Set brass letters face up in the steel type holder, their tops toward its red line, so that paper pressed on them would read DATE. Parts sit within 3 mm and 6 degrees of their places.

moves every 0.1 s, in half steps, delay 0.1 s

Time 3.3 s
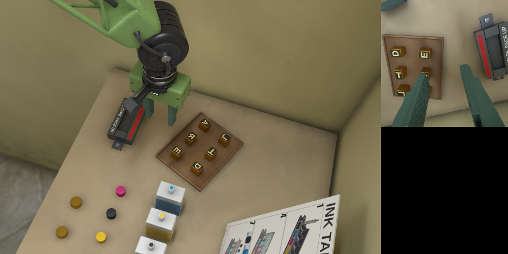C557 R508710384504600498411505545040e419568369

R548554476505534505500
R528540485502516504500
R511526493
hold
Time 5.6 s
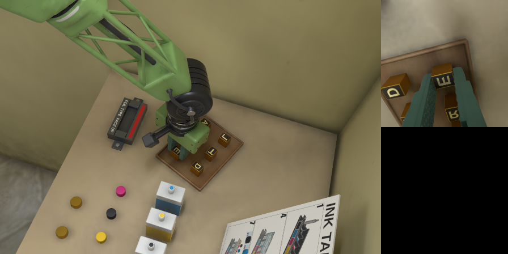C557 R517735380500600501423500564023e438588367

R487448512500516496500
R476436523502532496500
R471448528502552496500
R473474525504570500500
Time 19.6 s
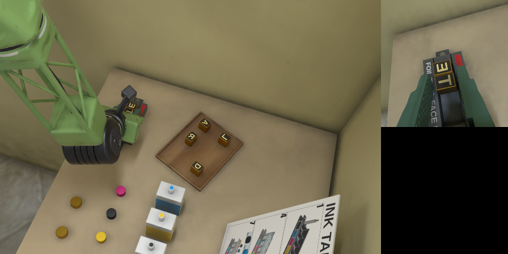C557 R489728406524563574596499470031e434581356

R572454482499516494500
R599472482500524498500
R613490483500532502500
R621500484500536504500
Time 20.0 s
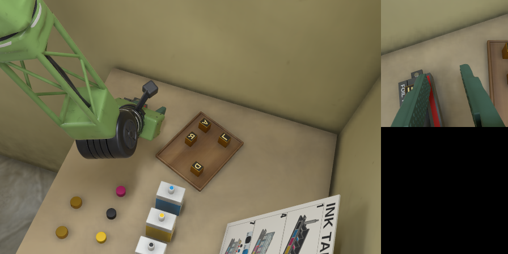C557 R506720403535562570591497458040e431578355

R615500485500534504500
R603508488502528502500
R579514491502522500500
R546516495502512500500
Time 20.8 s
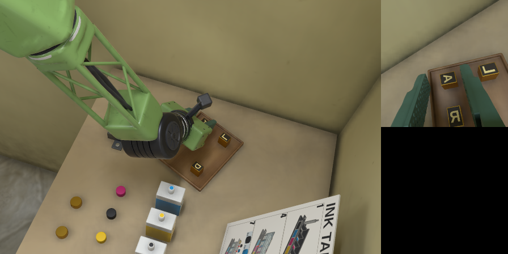C557 R533723399550562561577500437040e439587356

hold
R502508502
R505516505500502500500
R509528509
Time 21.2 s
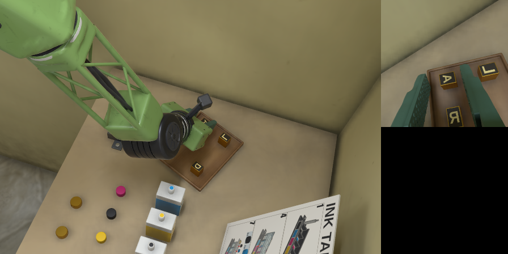C557 R534725399550562560577500436040e439588356

R509532511
R509530509
R507522507
R504514504
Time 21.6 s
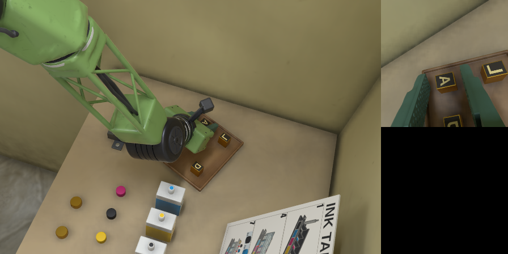C557 R536731402550562560577500436040e443593358

R502508502500500500475
hold
R500500500
hold
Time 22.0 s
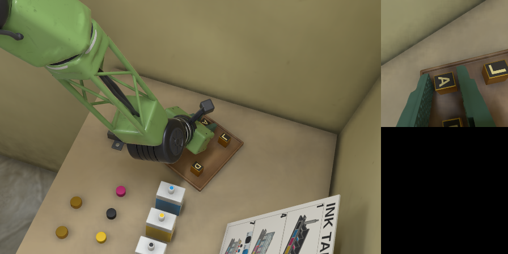C557 R536732402550562560577500436026e444594359

hold
hold
R500498500
R500486500
R496470500500498498500
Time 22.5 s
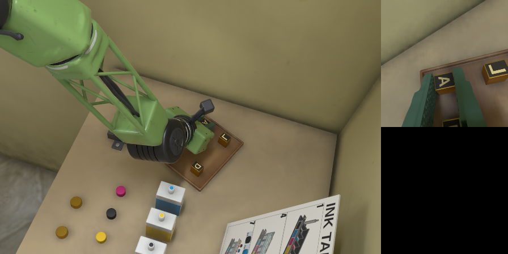C557 R536732402550562560577500436023e444594359

R474446499500496496500
R445434496500492496500
R411448494498480496500
R389478495496470498500
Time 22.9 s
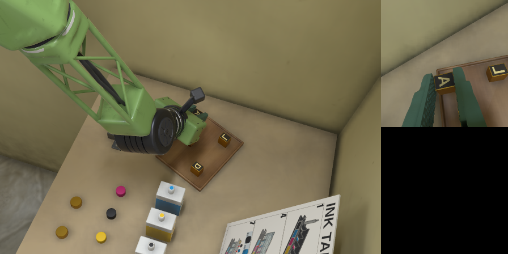C557 R530722402550561561579498438023e437586358

R377496496496464500500
R375498496498464500500
R381506496502468500500
R393514498504472502500
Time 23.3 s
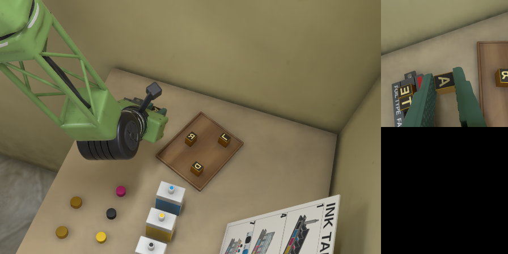C557 R503719400534562570592495460023e430577353

R420524501503482506500
R450534504501490510500
R476532505
R492520503
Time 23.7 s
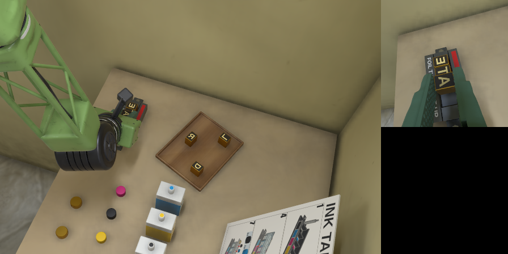C557 R488724400523562575596499471023e430577351

R498508502
hold
hold
hold
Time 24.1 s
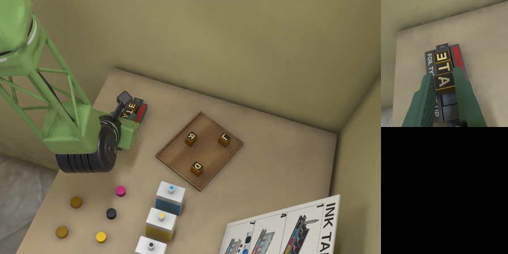C557 R488726401523562575596500471023e432579352

hold
R500502504
R501504506500500502500
R503506508
R503508506
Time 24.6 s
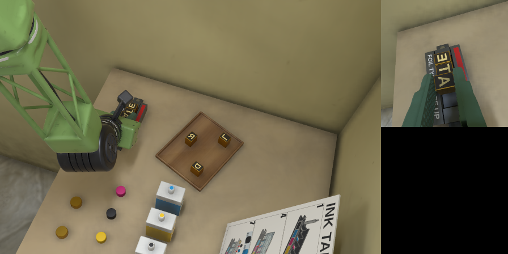C557 R488727402522562575596500471023e432579352

R500508504
R500510500
R500510500
R500510500
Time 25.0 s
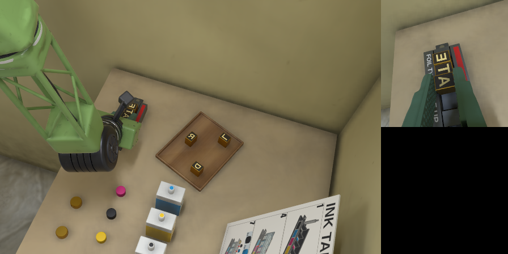C557 R488729402522562575596500471023e433581353

R500506500
R500504500
R500504500
hold
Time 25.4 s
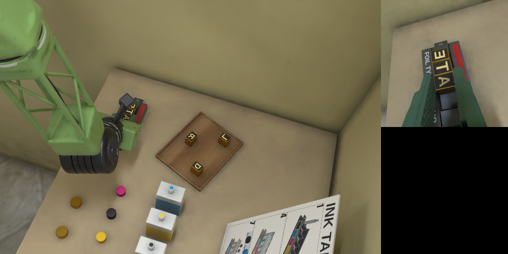C557 R488730402522562575596500471023e434582353

hold
R500500500498500500510
R500500500498500500508
R500500500500500500500
hold
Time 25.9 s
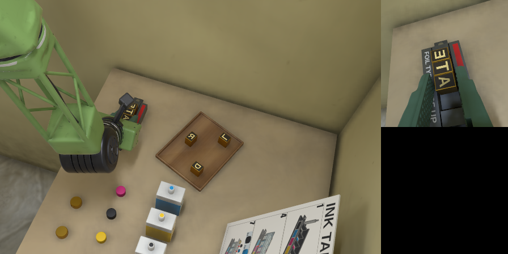C557 R488730402522563574596500471031e434582353

R500498498
R500484496500500498500
R505470489498502496509
R529458472490504499500
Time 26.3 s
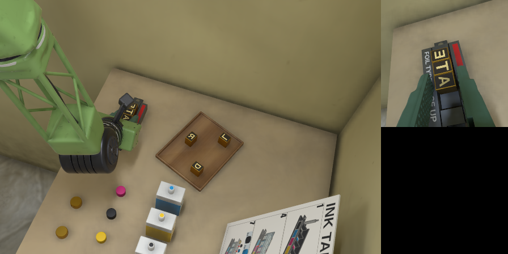C557 R488729402523563575596500471032e433581353

R555460455480508504500
R561474453473508511500
R552494460470508516500
R546506466468510518500
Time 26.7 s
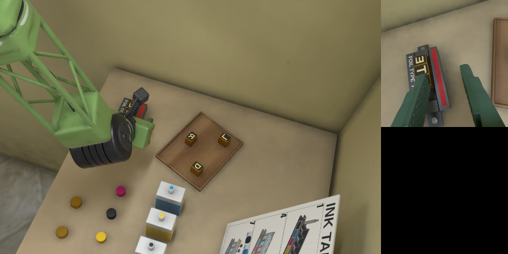C557 R497722394524572565594499467040e427574351

R541506469470510516500
R539504471472510515500
R539506471474510515500
R537504472474512515500
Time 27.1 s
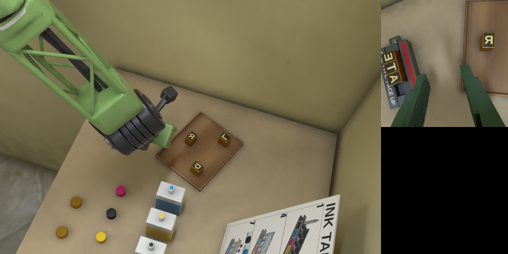C557 R506723387517587546592503461041e427574354

R537504470474512515500
R537504470473514513500
R539506469472516515500
R540504467470516516500
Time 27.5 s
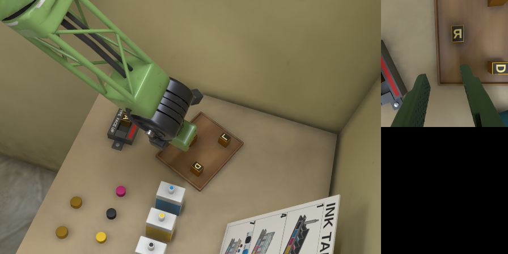C557 R513723382512595530588504453040e430577357

R548506462470518516500
R557508455469522514500
R552512462475518511500
R532514478
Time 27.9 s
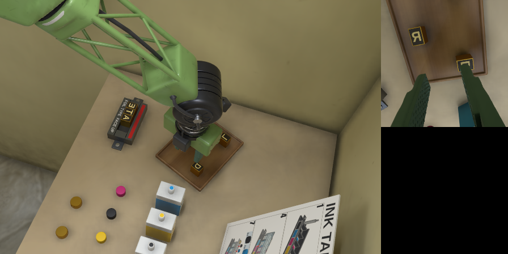C557 R525724373502600505580502440040e437585360

R513510492496502500500
R504506498
hold
hold
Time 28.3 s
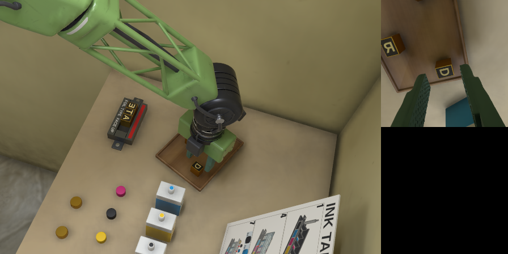C557 R529727370500600500577500437041e440590361

R500502500
R500512500500502498500
R498524498
R498534498
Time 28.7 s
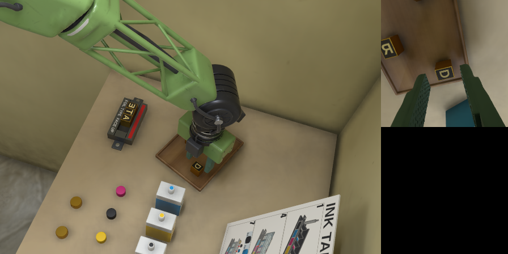C557 R529728370501600500577499436040e441590361

R500536498
R500528500500500502500
R500514500500500502475
R500506500
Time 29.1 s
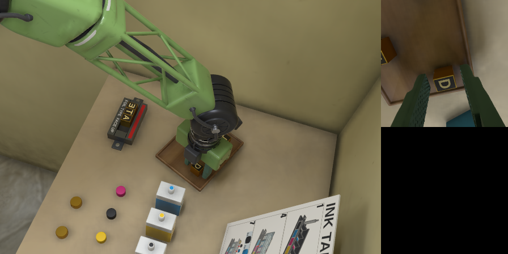C557 R529735370500600500577500436040e443594361

hold
hold
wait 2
R500496500
R500484500500500498500
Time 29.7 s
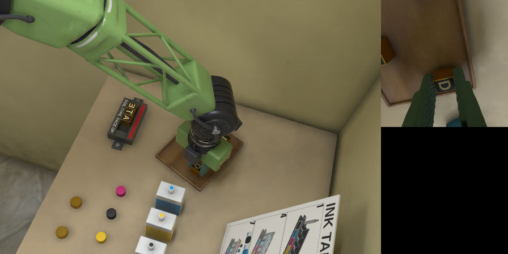C557 R529735370500600500577500436023e444594361

R498468502502496496500
R483448510502482496500
R466440516500464498500
R458452521498442498500
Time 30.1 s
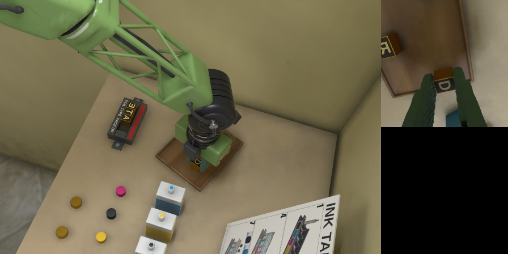C557 R528729371502600500580499440023e440589361

R462476519498426500500
R466494516498418500500
R467496514498416500500
R469496514498416500500
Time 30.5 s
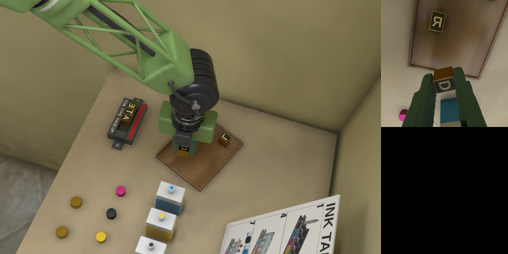C557 R519723375503600500599497487023e433581363

R469500514498416500500
R470500516498416500500
R470498516498416500500
R469498514498416500500
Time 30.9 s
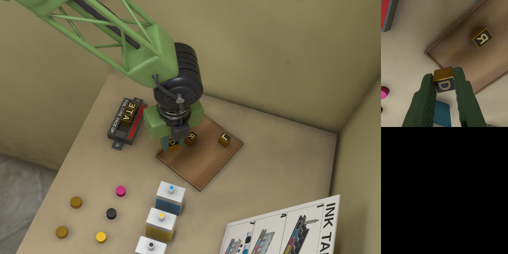C557 R513722378503600500588497548023e429578365

R469498514498416500500
R471500513498414498500
R471502513498414498500
R469498514496416500500
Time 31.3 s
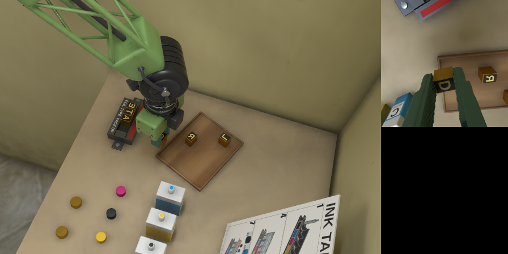C557 R506722381503600501543498590023e426575367

R470498516496416500500
R470500516498416500500
R469500514498416500500
R471500513498416498500
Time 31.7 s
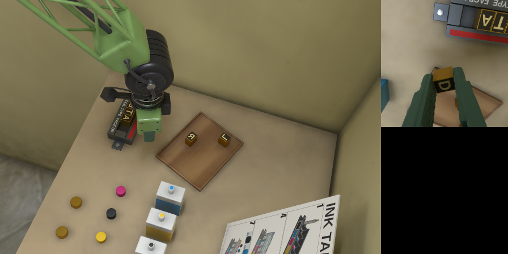C557 R500722384503600501481500598023e423572369

R469500514498416498500
R468502516496416500500
R464504518496414500500
R462510522496420500500
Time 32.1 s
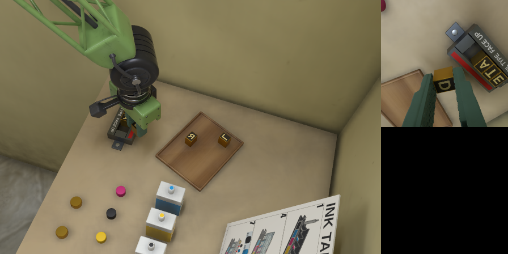C557 R494722386504600501433502574023e420569371

R462522521498442504500
R470532520499466506500
R484528514499486506500
R495516507
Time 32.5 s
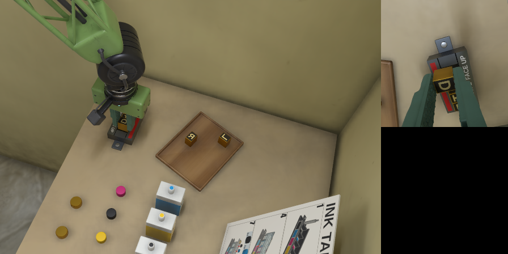C557 R485727391501600500405501531023e419570375

hold
R500502500500500500500
hold
hold
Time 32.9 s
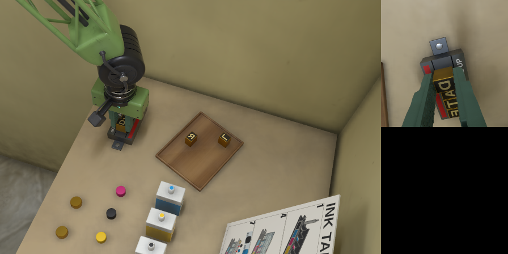C557 R485729392500600500404500529023e421571376

hold
R500502504
R503504506
R503506508
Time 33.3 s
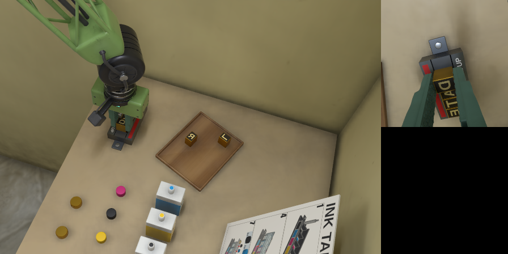C557 R485729393500600500404500529023e421571376

R501508506
R500508504
R500510500
R500510500
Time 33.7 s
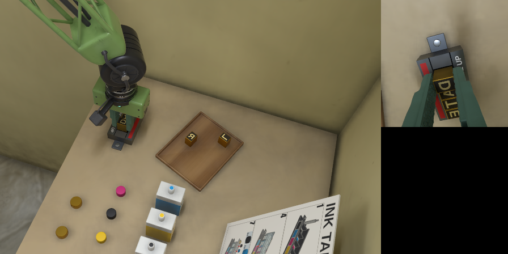C557 R485731394500600500404500529023e422572377

R500510500
R500508500
R500506500
hold
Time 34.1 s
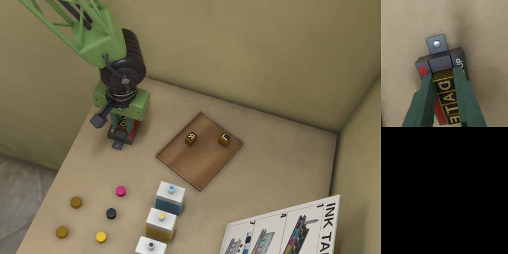C557 R485733394500600500404500529023e423574377

hold
R500498500500500500510
R500500500500500500508
hold
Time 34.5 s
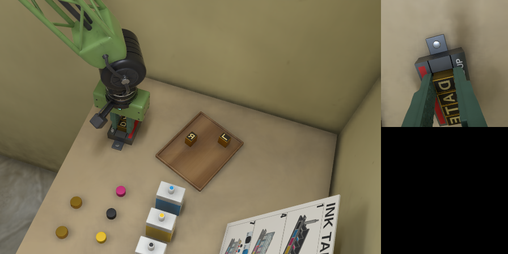C557 R485733394500600500404500529028e423574377

hold
hold
R500490500
R500476500502500498529
R498454500505500487500
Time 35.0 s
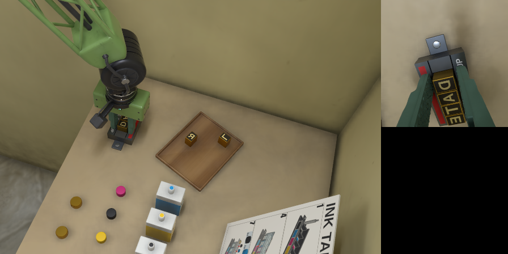C557 R485733394500600500404500529032e423574377

R496432498505500475500
R490422497508500465500
R483430496511500456500
R477442493512498450500
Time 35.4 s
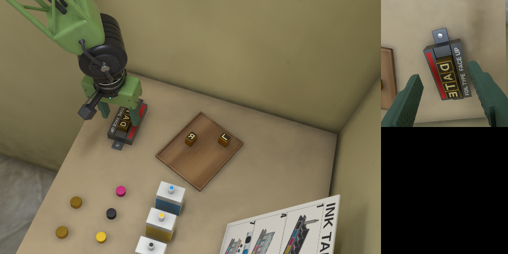C557 R484720393516599504406514530061e411562374

R469444494512498450500
R463444492513500452500
R459448491511500456500
R465458490508500469500
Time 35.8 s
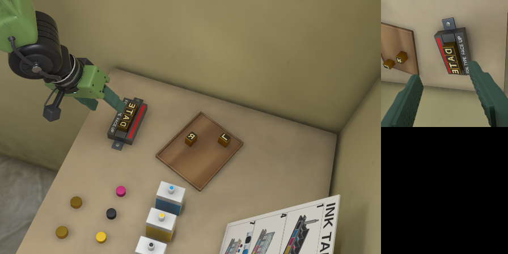C557 R478708392550586513416544532061e395551370

R475474493506500483500
R487488495
R494496499
hold
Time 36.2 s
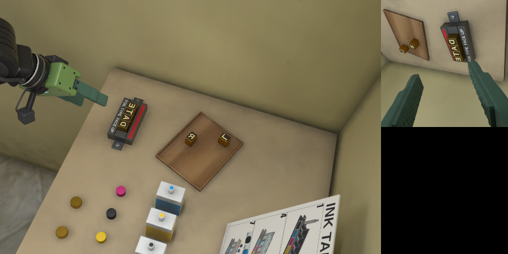C557 R472701390562577517423555534061e389546368

hold
hold
hold
hold
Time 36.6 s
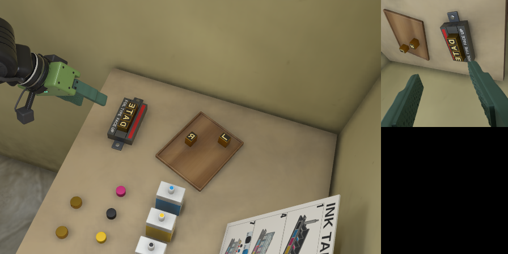C557 R472701390562577517423554534061e388546368

hold
hold
hold
hold
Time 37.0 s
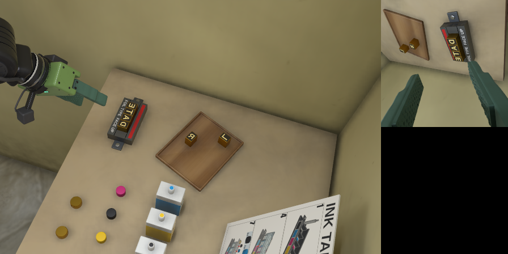C557 R472701390562577517423554534061e389546368

done
